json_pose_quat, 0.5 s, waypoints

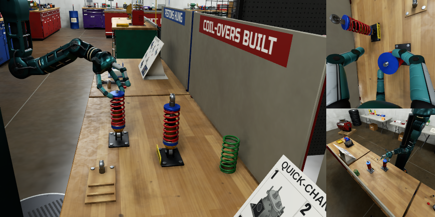R 312 -344 229, 22 -57 -79, -27 74 -61, 72, tips 0 -52 152, 35 20 155, -35 20 155. Base. Camera -209 -1233 566, 60 71 -38, 77 -64 3
{"arm": {"position": [0.312, -0.344, 0.229], "rotation": [0.061, -0.166, 0.931, -0.319], "gripper": 0.072, "thumb": [0.000, -0.052, 0.152], "index": [0.035, 0.020, 0.155], "middle": [-0.035, 0.020, 0.155]}, "base": [0.000, 0.000, 0.000]}

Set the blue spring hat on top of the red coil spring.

{"arm": {"position": [0.312, -0.344, 0.228], "rotation": [0.060, -0.166, 0.932, -0.318], "gripper": 0.096, "index": [0.051, 0.029, 0.154], "middle": [-0.050, 0.029, 0.155]}}
